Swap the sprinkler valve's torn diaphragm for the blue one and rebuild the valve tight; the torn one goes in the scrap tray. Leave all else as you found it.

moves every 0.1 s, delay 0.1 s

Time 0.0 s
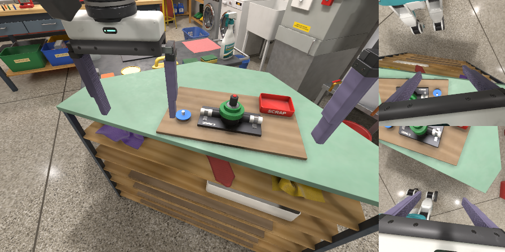C545 R572557295500600500600500492128e619490236 L477562319500600500400500507128e409506290

hold
B502500496
B505500487
B511500473
B516499460
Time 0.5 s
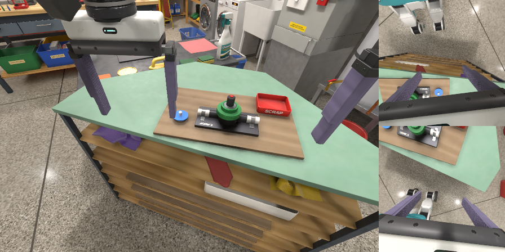C545 R572557295500600500600500492128e619490237 L477562319500600500400500507128e408506289

R501501500 L502500501 B521499449
B524499440
R501500500 B527499432
B529498428
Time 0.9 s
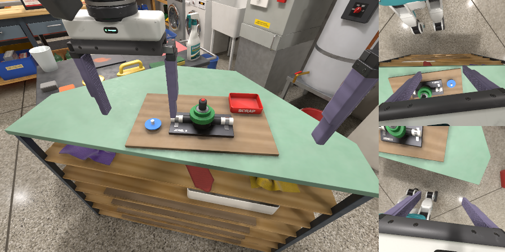C545 R572557295500600500600500492128e619490238 L477562319500600500400500507128e407506286

R501500500 B530498426
B530498426
B528498429
L500500500 B526498435
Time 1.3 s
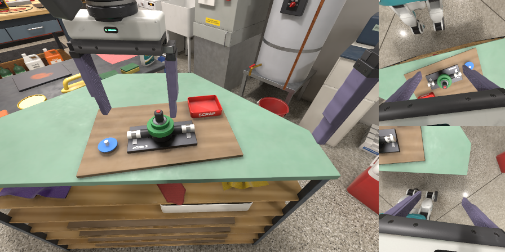C545 R572557295500600500600500492128e619490238 L477562319500600500400500507128e407506286

B523498443
B519499452
B514500464
R499499500 L499500499 B509500477
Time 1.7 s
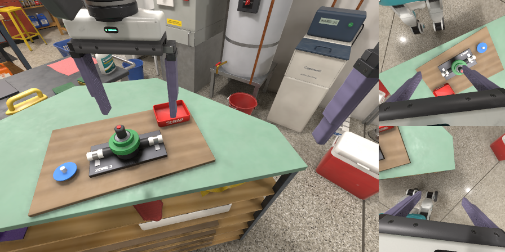C545 R572557295500600500600500492128e619490237 L477562319500600500400500507128e408506288

B504500490
R499500500 L499500499
hold
hold
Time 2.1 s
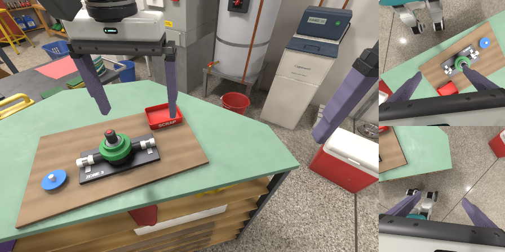C545 R572557295500600500600500492128e619490236 L477562319500600500400500507128e409506290

hold
L490507504500504500500
L478515508500508500484
L467523511500512500500
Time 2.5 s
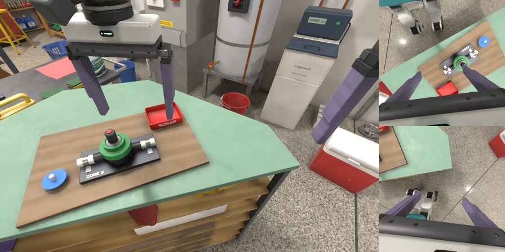C545 R572557295500600500600500492128e619490236 L474564320500600500401500511128e407507290

L462527514500515500500
L460529514500515500500
L462529513500514501500e476518488
L471525510501512501500e483512490
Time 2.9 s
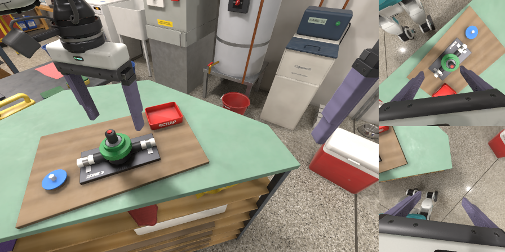C545 R572557295500600500600500492128e619490236 L458576325501600500405501532112e396517286

L481518507501509501500
L491510503
L498503501500501500500
L500500500
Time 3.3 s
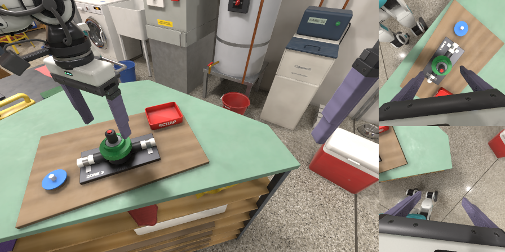C545 R572557295500600500600500492128e619490236 L451582328500600500409500542112e391521283

hold
L500501500500500500492
L501509500500502500500
L501519500500505500500
L500529500500507500500
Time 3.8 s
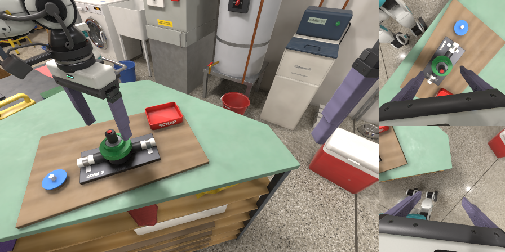C545 R572557295500600500600500492128e619490236 L451585328500600500410500544109e390522284

L500534500500508500500
L500532500500508500500
L501525500500507500500
L500516500
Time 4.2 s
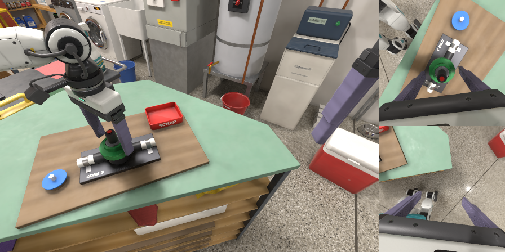C545 R572557295500600500600500492128e619490236 L451599328500600499416500555104e390528285

L500508500501501500462
L500503500
hold
hold
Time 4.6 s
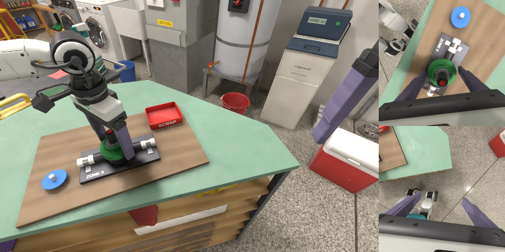C545 R572557295500600500600500492128e619490236 L451602328500600500418500557090e390530285

hold
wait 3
L501500500500477499500e501496500
L501499500500453499500
L501499500500445499500
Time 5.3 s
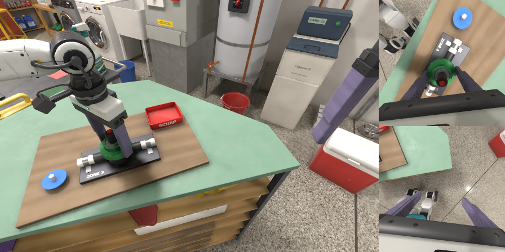C545 R572557295500600500600500492128e619490236 L451602328499600500411499545083e390529285

L501499500500445499500
L501499500500445499500e500495499
L501499500500445499500
L501499500500445499500
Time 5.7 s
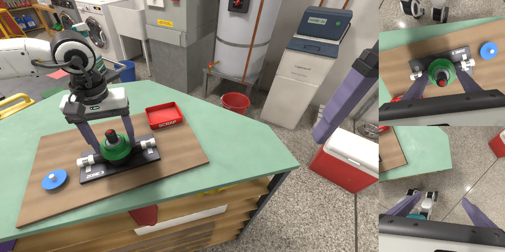C545 R572557295500600500600500492128e619490236 L451602328499600500407499464083e390528285

L501499500500445499500
L501499500500445499500
L501499500501445499500e500496499
L502499500501445499500
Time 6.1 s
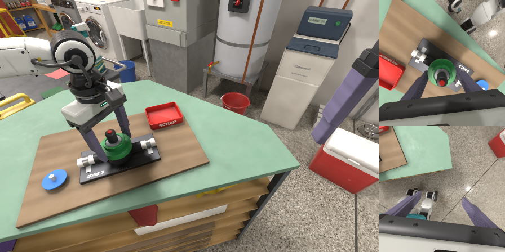C545 R572557295500600500600500492128e619490236 L451602328499600499464499407083e390527285

L502499500501445500500
L502499501501445500500e500496499
L501499501501445500500
L501499501501445500500
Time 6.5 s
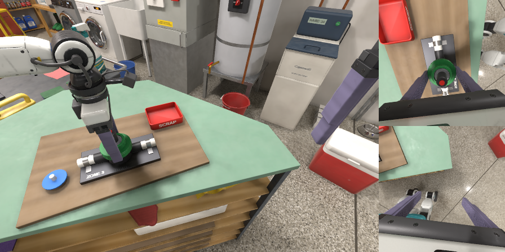C545 R572557295500600500600500492128e619490236 L451602328500600499545499411083e391525285

L501499501501445500500e501494499
L501499501501445500500
L501499501501445500500
L501499501501445501500
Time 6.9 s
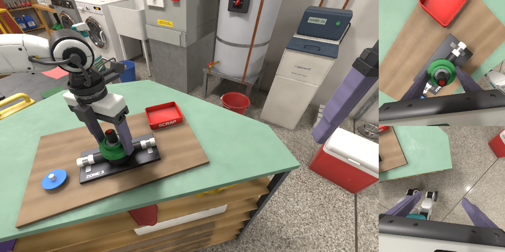C545 R572557295500600500600500492128e619490236 L451601328500600499597499474083e391523284

L501499501501445501500e502493500
L501498501500445501500
L501498501500445501500
L500498501500445501500
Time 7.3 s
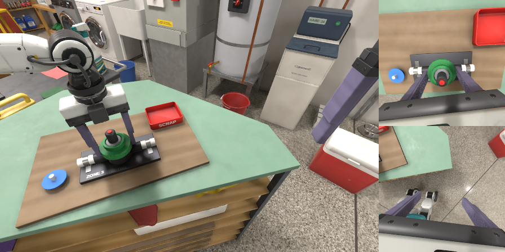C545 R572557295500600500600500492128e619490236 L451601328501600500584500554083e391522284

L500498501500445501500
L500498501500445501500e503492500
L500498501500448500500
L500498501499467500500
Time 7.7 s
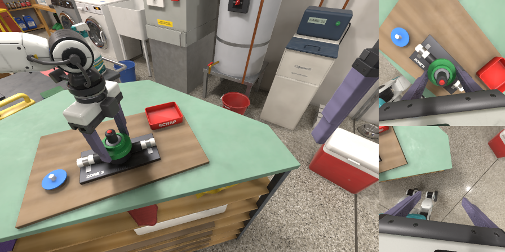C545 R572557295500600500600500492128e619490236 L451601328500600500517500599083e391520284

hold
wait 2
L500500500500500500500
hold
hold
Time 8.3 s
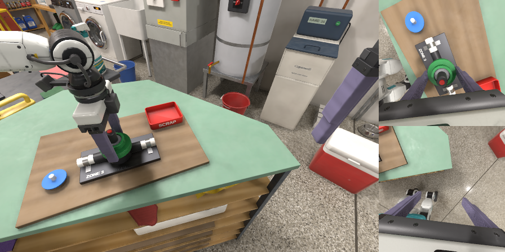C545 R572557295500600500600500492128e619490236 L451601328500600501487499599083e392519284

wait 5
L500500500500500500510
hold
hold
hold
L500500500500505500500
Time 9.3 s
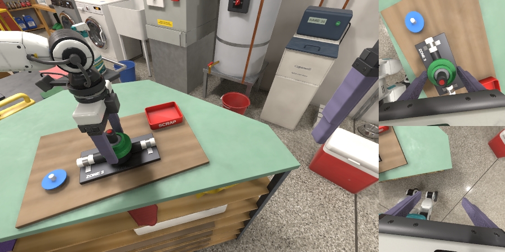C545 R572557295500600500600500492128e619490236 L451601328500600501487499599093e392519284

L500499500499526500500
L500499500499546500500
L500500500500553500500
L500500499501555500500e499503500
